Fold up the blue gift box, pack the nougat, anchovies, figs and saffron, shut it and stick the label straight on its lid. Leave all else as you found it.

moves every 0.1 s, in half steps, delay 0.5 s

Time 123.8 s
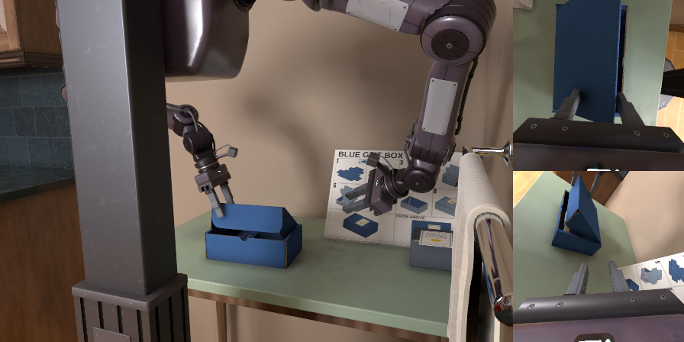C510 R551567513438545564531439573033e574473420 L472578539534594493462507408061e376488540

R599510443522560449500e444572471 L493522493508498497500
R597508440522560449500e427590477 L493524493506498497500
R564506454515544464500e439572488 L491522492504498499500
R524502478507520484500 L491520492503498500500
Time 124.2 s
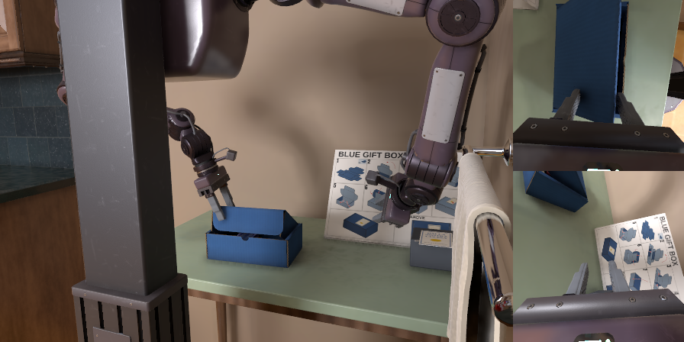C510 R571571503488548587530418549033e571468410 L472580539537593501464515408060e375488538

L496510493489498503500
L494502489469500512500
L494496489459500516500
L496498490455500518500
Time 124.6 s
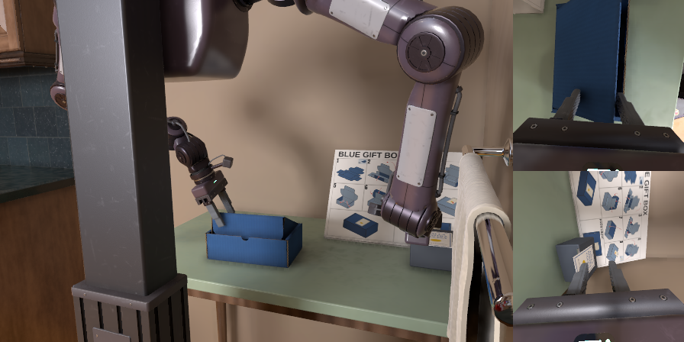C510 R591573491540529587513404526033e560482403 L471584538540591509466524409067e372489536

L496502493456500516500
L497502497459500516500
L497508500469500512500
L499514501482500507500
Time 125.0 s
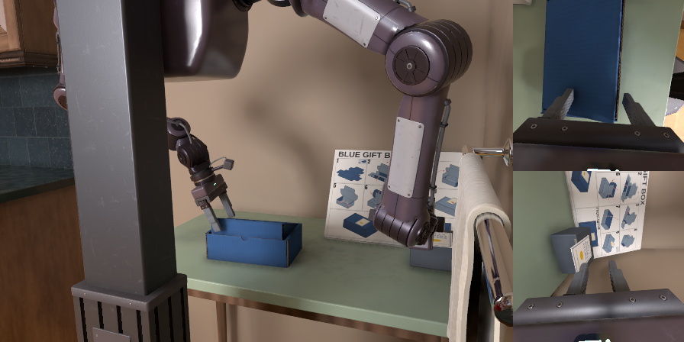C510 R593573490545526586510403523033e556486403 L470585536537593501465515407082e374490536

L497512500492500503500
hold
hold
hold
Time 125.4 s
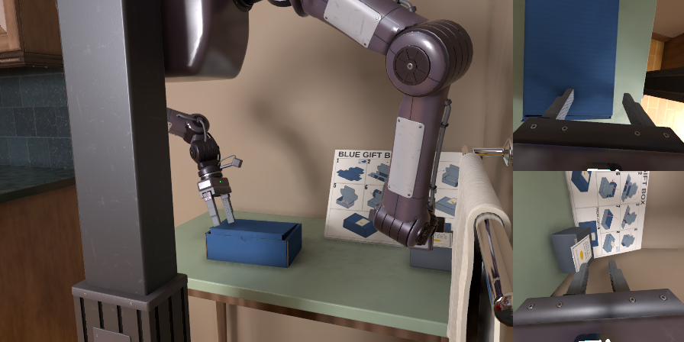C510 R593573490545526586510403523033e556486403 L470585535525592469466478409082e385492540

R518530498506492500500
R538560498511486497500
R531566508513492496500e432594562
R516558521513498496500e431588578
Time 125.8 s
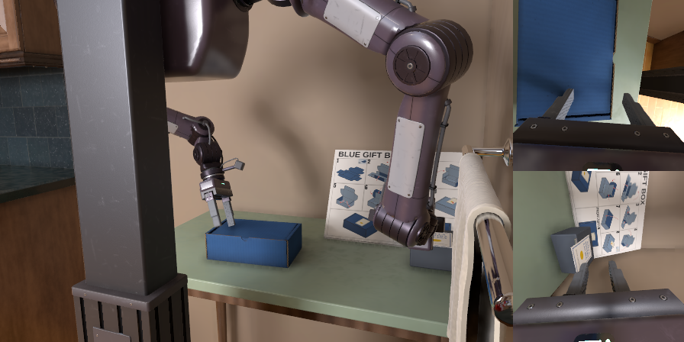C510 R593573490545526586510403523033e556486403 L470587536523590464466473410082e390492541

R509542528508500497500e451564583 Le507498504
R512526534
R516512535
R516502535
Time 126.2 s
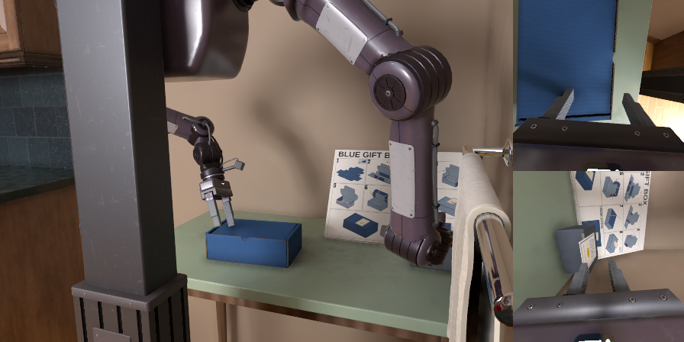C510 R599582490540520590507402518033e551494408 L470587536523590464466473410082e390492541

R510498521
hold
R497500497501500499500
R497498497501500499466
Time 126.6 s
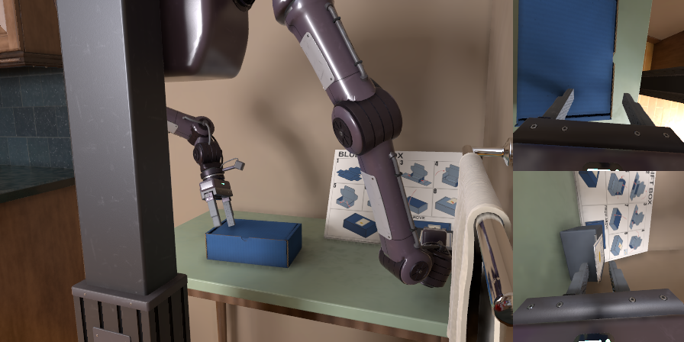C510 R601590497540514591506401513033e540509424 L470587536523590464466473410082e390492542

R497498500
hold
hold
hold
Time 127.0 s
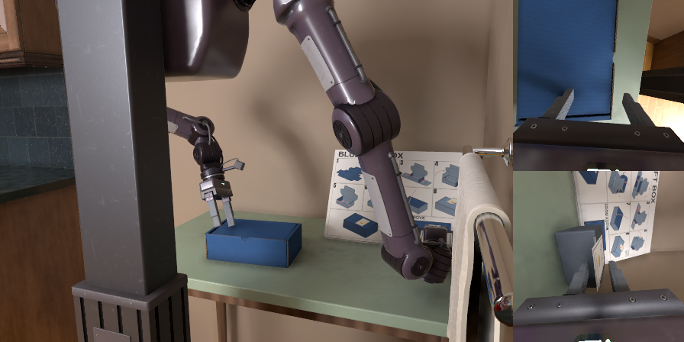C510 R604590501540514591506401513033e541510429 L470587536523590464466473410082e390492542

hold
hold
hold
hold
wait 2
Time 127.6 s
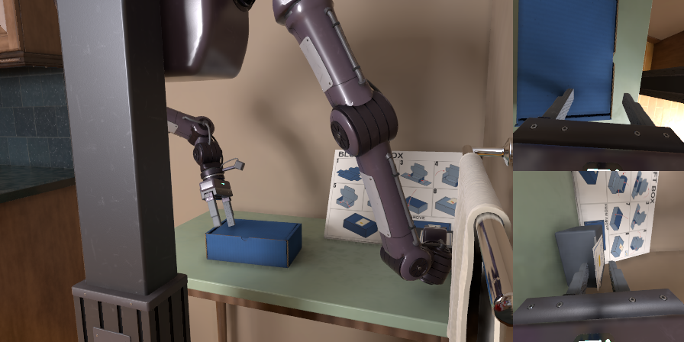C510 R603590501540514591505401513033e540510429 L470587536523590464466473410082e390492542

hold
R500488500497500500500
R501472501496500501500
R503456503492500503500
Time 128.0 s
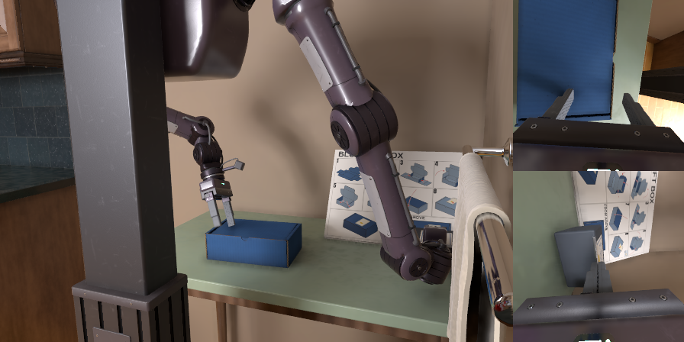C510 R603590501540514591505401512000e540510429 L470587536523590464466473410082e390492542

R501448501487500504500
R496442499489500506500
R493438499489500506500
R479438502
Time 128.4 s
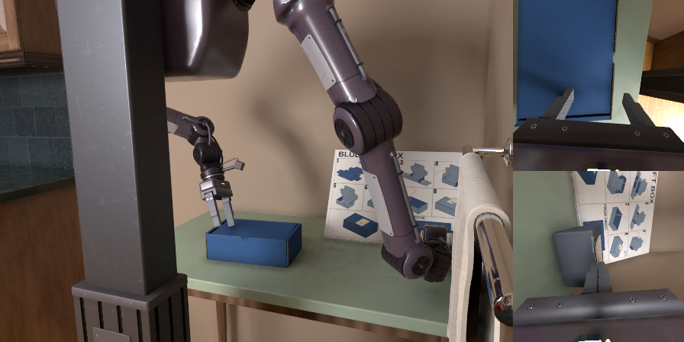C510 R603588501540515591506401514000e541509427 L470587536523590464466473410082e390492542

R461446509
R425468520500498500500
R393488530500496500500
R375498535
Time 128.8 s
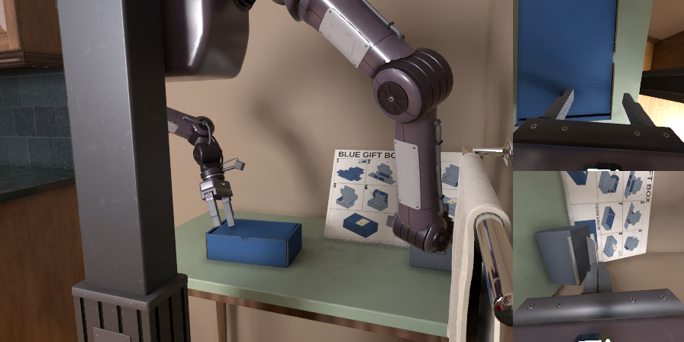C510 R604577501540524589510403522000e554495413 L470587536523590464466473410082e390492542

R371502536501496499500
R372504535e468542508
R372504538501496499500
R372504538501496501500
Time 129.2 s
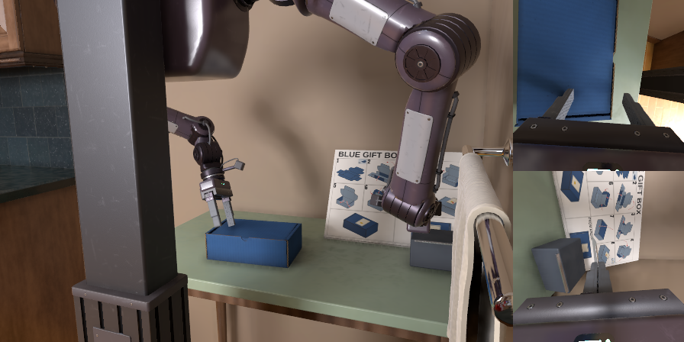C510 R592568504538527588511404525000e560484406 L470587536523590464466473410082e390492542

R371504536501496501500
R372504535
R371504536500496500500
R372504535
